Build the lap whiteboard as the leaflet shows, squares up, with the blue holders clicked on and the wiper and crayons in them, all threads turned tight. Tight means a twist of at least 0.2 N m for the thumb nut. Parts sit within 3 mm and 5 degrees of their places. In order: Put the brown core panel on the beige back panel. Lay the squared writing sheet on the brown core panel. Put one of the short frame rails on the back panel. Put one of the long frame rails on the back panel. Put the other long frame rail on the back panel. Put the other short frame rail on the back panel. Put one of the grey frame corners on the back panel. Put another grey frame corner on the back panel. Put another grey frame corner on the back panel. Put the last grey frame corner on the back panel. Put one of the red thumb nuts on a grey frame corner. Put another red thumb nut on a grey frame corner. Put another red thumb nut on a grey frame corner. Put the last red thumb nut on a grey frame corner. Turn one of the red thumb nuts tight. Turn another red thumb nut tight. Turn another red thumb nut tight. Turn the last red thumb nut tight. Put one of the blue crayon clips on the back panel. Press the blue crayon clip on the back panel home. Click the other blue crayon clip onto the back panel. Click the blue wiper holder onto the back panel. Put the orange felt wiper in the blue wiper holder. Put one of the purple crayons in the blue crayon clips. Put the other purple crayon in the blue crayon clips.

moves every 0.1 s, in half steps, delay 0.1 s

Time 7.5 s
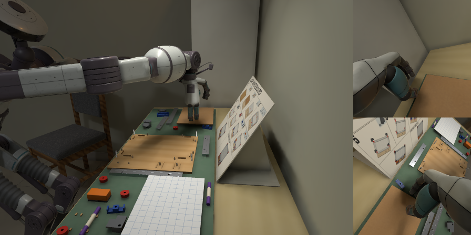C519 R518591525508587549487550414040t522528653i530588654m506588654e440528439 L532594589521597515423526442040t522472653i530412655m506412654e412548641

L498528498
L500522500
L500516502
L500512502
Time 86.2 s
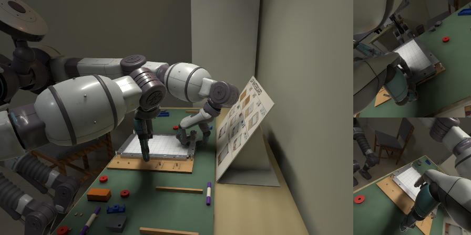C519 R472587428502600499483501599081t522489652i522626654m508554593e386546344 L512607463500600503599501487010t525464633i526423635m508444579e452538518

R483508397500444502500t499511500i499493500e498500498
R481512379498434502500t499511500i499494499e498496498
R478512374498430502500t500511500i500495498e504494501 L500500500t500501500i500499500
R478510372496430503500t500511500i500494499e504494501 Lt500503500i500498500
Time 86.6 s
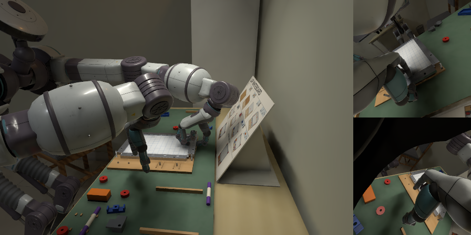C519 R468589407503600501446501584060t521504653i521614655m508554593e385546343 L512607463500600503599501487012t525465633i527421636m508444579e452539518

R480510372496430503500t500512500i500492499e500472498 L500498500t500506501i500495499
R481510379496434503500t500512500i500490500e499444496 L500486500t500503500i499495500m500501503
R480508386496438503500t500511500i500489500e493426493 L500472500t499500500m500501508
R481510394496442503500t500509500i500489500e493420495 L498450502i499499500m500502509e503464506
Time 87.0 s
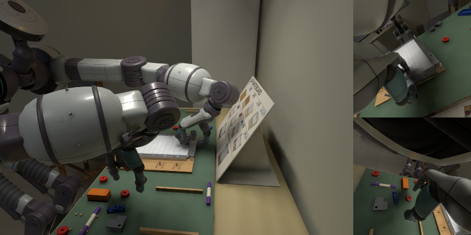C519 R464592382502600502413501550041t521518653i521604654m508554593e383537342 L512605463500600503599501487019t525470634i526416635m508445581e452537518

R482516400496444503500t500501500i500489500e492424497 L497424507m500501509e503440510
R487520421496458501500t500501500i500495500e494448499 L492418529500494500500m500500506e509424551
R490524457496476501500t500501500i500496500e496480499 L481440563500484500500e516434613
R496522484496490501500t500503500i500497500 L479468578500482502500m500499502e512458630
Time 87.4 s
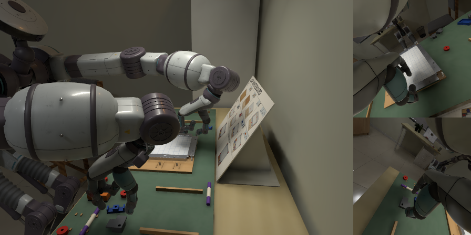C519 R460595364501600502402501518031t521522653i521594654m508554593e381527341 L511591466500600504599500489017t524468634i525416635m508446591e454524530

R502512498t501500500i500498500 L485486565498486502500m500500501e506474598
R502506498t501504500i501494500m500500497 L489498534498492502500m500500501e502488554
Rt500499500i500501500m500500501 L495500511e499496522
Rt500503500i500497500m500500499 Le500504502
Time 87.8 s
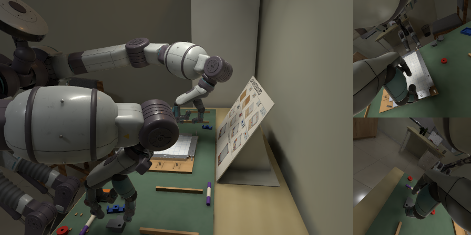C519 R460597363501600500401501516027t522525653i522590655m508554591e382528341 L508588478500600503600500498016t524468634i525416635m508446593e455520544

Rt499500500i500502500m500500502
L500502502
Ri500501500
Li500499501
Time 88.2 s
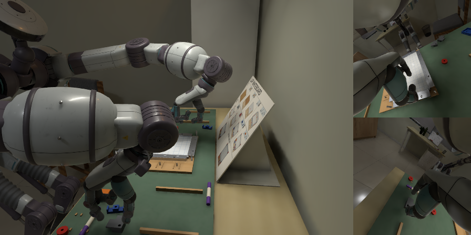C519 R460598363501600500401501516027t521525653i522591655m508554593e382528341 L508588477499600503600501498016t524468634i525416635m508446593e455520543

Lt501504505i499494508
Lt501517516i497480517
Lt500531519i496465517
Lt501538513i498464509
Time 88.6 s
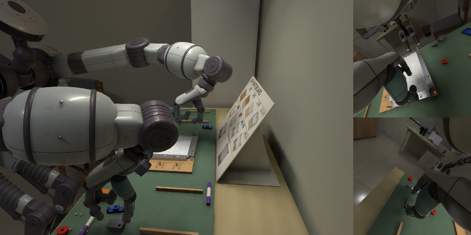C519 R460598363501600500401501516027t521525653i522591655m508554593e382528341 L508588477499600503600501498033t525477644i523402649m508446593e455521543

Lt498528504i500479501
Lt497515499i500490498
Lt497507499
hold
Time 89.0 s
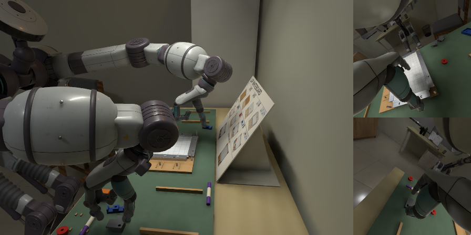C519 R460598363501600500401501516027t521525653i522591655m508554593e382528341 L508588477499600503600501498081t522511653i522372653m508446593e455521543

R500502500 Li500499500
R500508502
R503514504498498500500
R503522504
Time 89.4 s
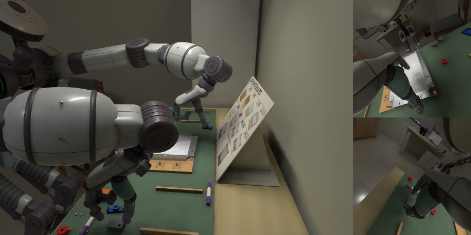C519 R460599363501600500401501516027t521525653i522591655m508554593e382528341 L508588477499600503600501498086t522514652i521370653m508446593e455521543

R502526502
R500524500
R500516500
R500508500
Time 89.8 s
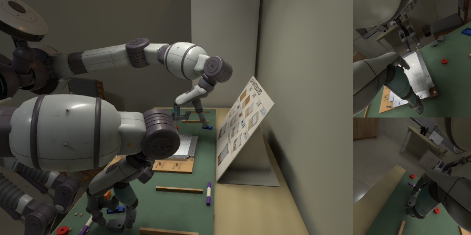C519 R460603363500600499401501515027t521525653i522591655m508554593e383530342 L508589477499600503600501498086t521514652i521370653m508446593e455521543

hold
R500500500
hold
Rt501501500i500499500 L499500504t500495502i500502501
Rt500505500i500496500 L493500521500496500500t500491502i500505502
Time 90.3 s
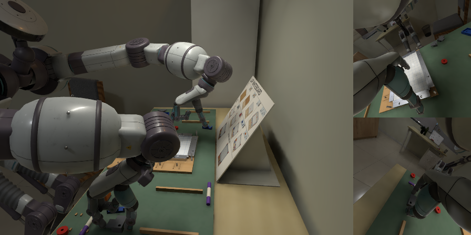C519 R460604363501600499401501515027t521525653i522591655m508554593e383530342 L508588477499600503600501498086t521514652i521370653m508446593e455520544

L488502542500490500500t500488502i500508502
Ri500496500 L478504576498482500500t500488500i500510501e497488604
Rt500504500i500496500 L472504601498476500500i500509500e487486635
Rt500499500i499500500 L466504618498472500500i500508499e475484653
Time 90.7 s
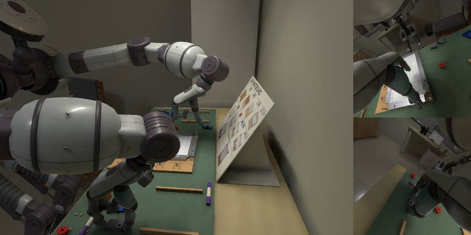C519 R460604363501600500401501515021t521529653i522588655m508554593e383530342 L504589488500600503600500507067t521501653i522382656m508446593e454518563

Rt500503499i500496499m500500499e500494500 L463504624498470500500t500507499i500507499e465488650
Rt501507499i501493499m500500496 L461506627498470502500t500514498i500509500e457492650
R500496500t501510498i501490498 L461504627498470502500i500510500e448496645
R498486500m500500496 L459508627498470502500i500511500e443504637
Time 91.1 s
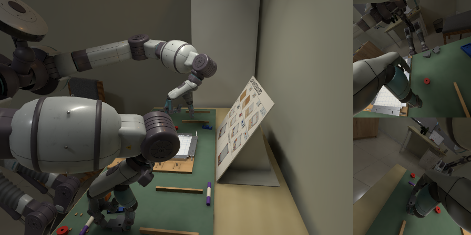C519 R460604363501600500401501515019t521530653i522586655m509554591e383529342 L497590513500600502596499527069t521508654i522392655m508446593e445516593

R500466502t501510498i502490498m500500496e500492500 L461508627498472500500i500511500e434504631
R499442510500506500500m500500496e496464501 L463506626498472500500i500511500e429504623
R494434527500514500500m500500496e494454501 L461506627498470502500t500496501i500502500e424510616
R485444563500532500500i501490498m500500496e490462497 L461506627498470502500t500490501i500504499m500500498e417512611
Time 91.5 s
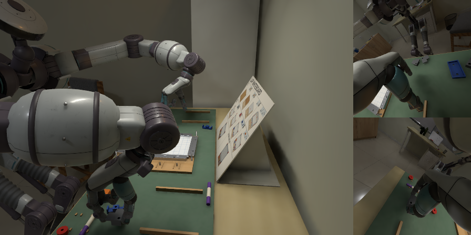C519 R460596364501600499402501518019t521531653i523586655m509554586e382524342 L489592539500600501589499546064t521510653i522406655m508446593e431517619

R478468598500548500500e485486492 L461506625500470500500t500496500i500502500m500500501e414514603
R472490615500560502500m500500496e480500489 L461508625500472500500t500496499i500504500m500500501e409514596
R470498619502562502500e478504487 L463508620500472500500t500496499m500500501e407520588
R471500621502564500500e473510484 L467510610500474500500t500491500e414522575
